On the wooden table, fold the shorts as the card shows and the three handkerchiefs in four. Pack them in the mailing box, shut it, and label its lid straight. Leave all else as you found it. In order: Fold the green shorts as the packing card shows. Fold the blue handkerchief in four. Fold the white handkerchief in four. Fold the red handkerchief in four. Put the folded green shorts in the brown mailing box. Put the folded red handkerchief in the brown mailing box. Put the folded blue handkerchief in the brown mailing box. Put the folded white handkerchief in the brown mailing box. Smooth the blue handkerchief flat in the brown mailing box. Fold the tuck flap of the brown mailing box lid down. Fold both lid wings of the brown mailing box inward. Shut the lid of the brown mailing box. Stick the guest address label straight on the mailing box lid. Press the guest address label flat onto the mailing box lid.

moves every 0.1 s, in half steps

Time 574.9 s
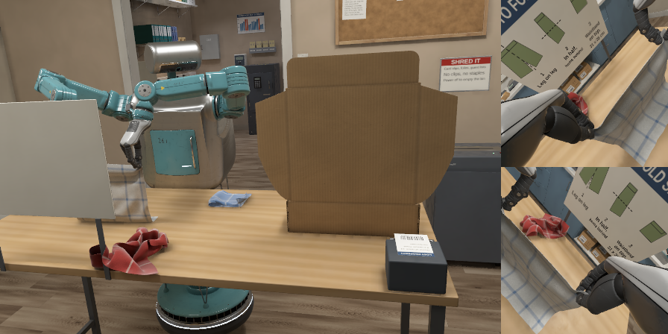C515 R341577581504598517492517402000t514543622i521555625m504555624e301515658 L400577567505598517539482590000t513460625i520449626m505450625e480522596

R493532467 L494532466
R493532467 L494532466
R492530465 L493532467
R492530465 L493532467e483516495
R493530467 L492530465
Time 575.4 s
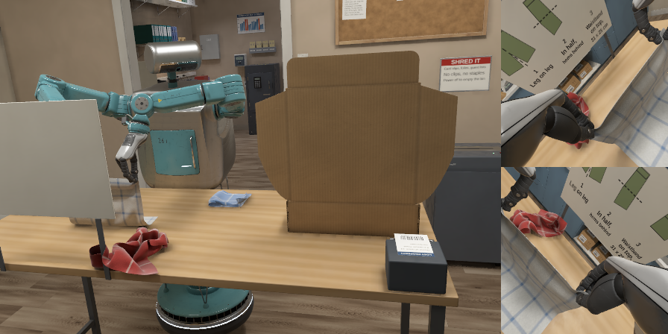C515 R339586572504598517492517402000t514543622i521555625m504555624e304520651 L398586557505598517539482590000t513460625i520449626m505450625e476527594

R494532466 L494530464
R494532464 L494532464
R494530464e518516475 L494532466
R493530467 L493530467
R493532469498502500500 L495530468496500501500
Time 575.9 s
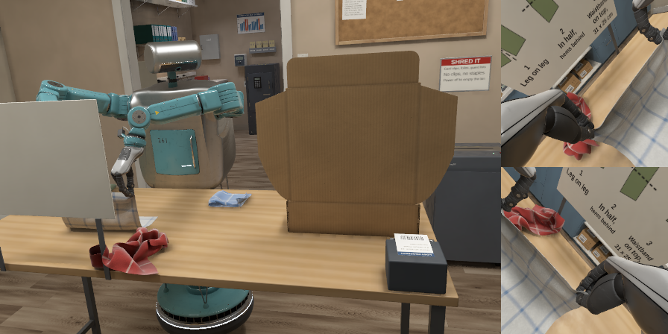C515 R338594563504598517492517402000t514543622i521555625m504555624e308525644 L397594548505598517539482590000t513460625i520449626m505450625e470533592

R495534481490502504500 L495534481488500504500
R497532494483500505500 L499532494483500505500
R501518504486498502500 L503520504
R501506504494500501500 L501506504494500503500
hold
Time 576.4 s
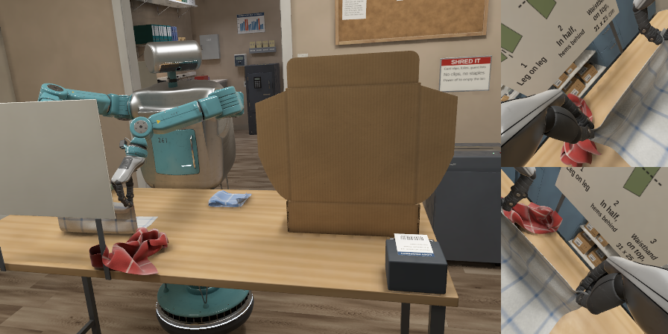C515 R337600561502600509491509401000t514543622i521555625m504555624e307528644 L396600546502600509540491591000t513460625i520449626m505450625e472536592

hold
hold
hold
hold
R502502512492500501500 L504502513492500501500
R504506526485500505500e472504527 L507506529484500503500e523484502
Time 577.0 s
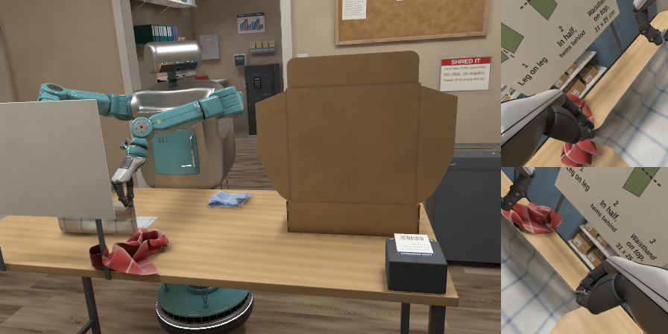C515 R337600561502600506491506401000t514543622i521555625m504555624e307527644 L396600546501600506540494592000t513460625i520449626m505450625e473536592

R506506534481500505500e467506532 L508506537480500503500
R506506534481500505500e470508529 L508506537480500503500
R507506531481500505500e474510527 L508508537483500505500
R507510531480500503500e474514527 L508508535483500505500
R507510529482500503500 L506510536482500503500
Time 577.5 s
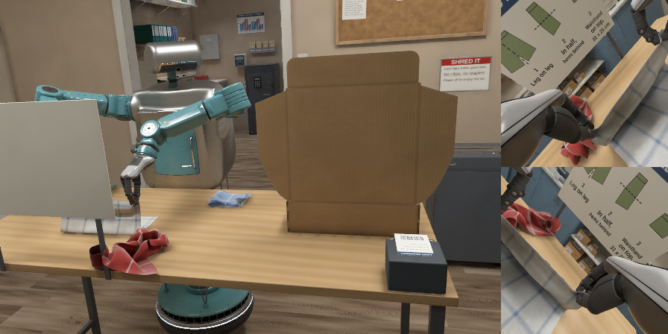C515 R339602569497599488491488401000t514543622i521555625m504555624e299530652 L398602556497599488539512591000t513460625i520449626m505450625e479534592

R505514530486500502500 L506514536484500503500
R507516529486498502500 L507516531486500502500
R507516529486500502500 L507516531488500502500
R505516530487500504500 L507516533486500502500
R505516530487500504500 L507516533486500502500e496512499
